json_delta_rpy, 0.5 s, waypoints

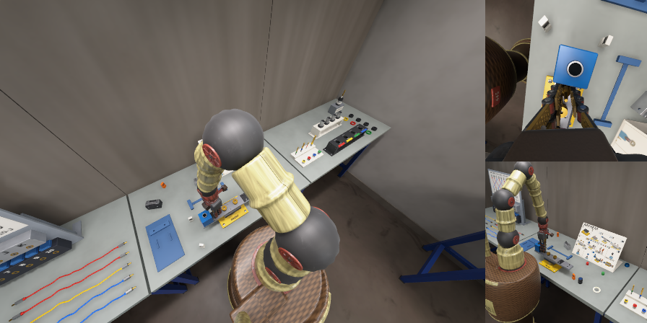R 396 87 964, 0 0 -100, 97 26 0, 16. Base. Camera 38 150 1823, 52 -35 -78, -55 -84 0

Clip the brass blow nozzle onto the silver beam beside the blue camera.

{"arm": {"position": {"x": 0.0, "y": -0.3, "z": -4.3}, "rotation": {"roll": 0.2, "pitch": 0.2, "yaw": -0.2}, "grip": 0.06}, "base": {"forward": 0.6, "left": -0.3, "turn_left": 0.0}}
